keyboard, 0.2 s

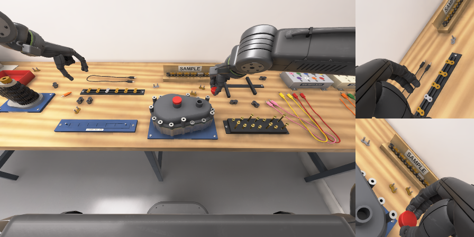R 135 307 366, 0 100 0, -12 0 99, 18, tips 13 23 105, 20 54 106, 5 53 105, -8 36 47, -18 35 43. L -359 278 416, 1 100 0, -39 0 -92, 46, tips 13 -10 104, 20 -69 105, 5 -68 105, -8 -34 55, -18 -32 50. Base. Head 0 53. Camera 1349, 0 80 60, 100 0 0

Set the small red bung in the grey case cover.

R> x15 B -11 29 0.0
